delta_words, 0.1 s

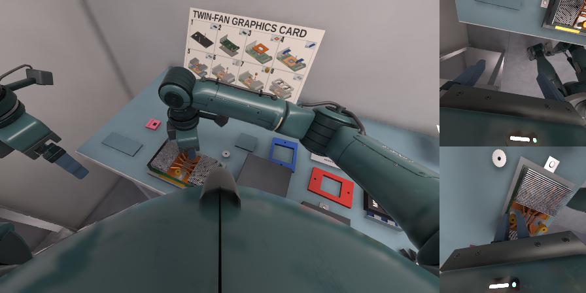R -79 420 286, -1 100 0, 17 0 -98, 15. L -321 308 188, 0 100 0, 88 0 -47, 110. Base. Head 0 54. Camera 476, 0 81 58, 100 0 0

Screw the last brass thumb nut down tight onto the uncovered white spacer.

R up 1 cw 6 close 5 L right 0 B500500500
